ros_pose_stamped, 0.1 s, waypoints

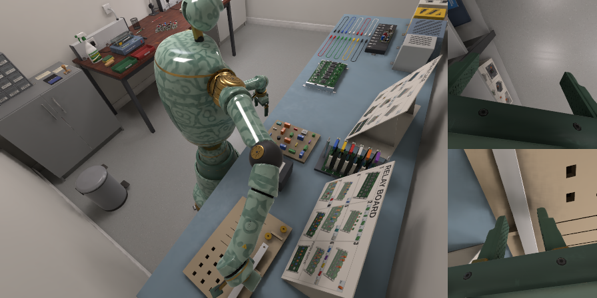R -153 -718 872, 9 4 -99, -43 90 0, 40. L 398 105 706, 0 0 -100, 0 100 0, 110. Base. Camera -166 -869 1697, 16 62 -77, 89 -42 -15
right_pose: {position: {x: -0.1533, y: -0.7178, z: 0.8721}, orientation: {x: -0.218, y: 0.975, z: 0.011, w: 0.049}}
right_gripper: {position: 0.0397}
left_pose: {position: {x: 0.3979, y: 0.1050, z: 0.7060}, orientation: {x: 0.000, y: -1.000, z: 0.000, w: 0.000}}
left_gripper: {position: 0.1100}
base: {forward: 0.0000, left: 0.0000, turn_left: 0.000}

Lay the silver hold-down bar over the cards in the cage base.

right_pose: {position: {x: -0.1528, y: -0.7175, z: 0.8657}, orientation: {x: -0.225, y: 0.973, z: 0.014, w: 0.045}}
left_pose: {position: {x: 0.3981, y: 0.1051, z: 0.7058}, orientation: {x: 0.000, y: -1.000, z: 0.000, w: 0.000}}
base: {forward: -0.0002, left: 0.0003, turn_left: -0.001}
